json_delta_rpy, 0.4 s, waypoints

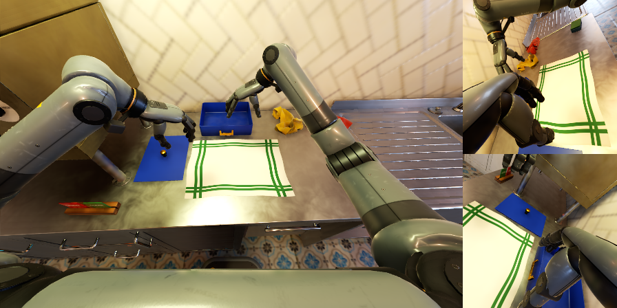R 632 -50 1085, -1 0 -100, 10 100 0, 96, tips 17 -13 122, 29 106 123, 6 107 125, -18 107 121. L 442 156 1133, 0 1 -100, -53 85 1, 49, tips 17 -14 124, 27 -80 125, 6 -80 125, -16 -81 121. Base. Head 0 52. Camera 126 0 1466, 62 0 -78, 0 -100 0

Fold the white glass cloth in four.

{"right": {"position": {"x": 1.5, "y": 4.9, "z": -20.4}, "rotation": {"roll": 0.0, "pitch": 0.0, "yaw": 0.5}, "grip": 0.91, "thumb": {"thumb_x": 0.0, "thumb_y": 9.2, "thumb_z": 1.6}, "index": {"index_x": -1.0, "index_y": -9.2, "index_z": 1.1}, "middle": {"middle_x": 0.0, "middle_y": -10.2, "middle_z": 0.0}, "ring": {"ring_x": 1.0, "ring_y": -10.3, "ring_z": 0.0}}, "left": {"position": {"x": -8.9, "y": -38.8, "z": -29.8}, "rotation": {"roll": 0.0, "pitch": 0.0, "yaw": -5.2}, "thumb": {"thumb_x": 0.1, "thumb_y": 0.3, "thumb_z": 0.0}, "index": {"index_x": 0.0, "index_y": -0.3, "index_z": -0.7}, "middle": {"middle_x": 0.0, "middle_y": 0.1, "middle_z": 0.0}, "ring": {"ring_x": -0.3, "ring_y": 0.2, "ring_z": 0.0}}, "base": {"forward": 0.2, "left": 0.0, "turn_left": 0.0}}
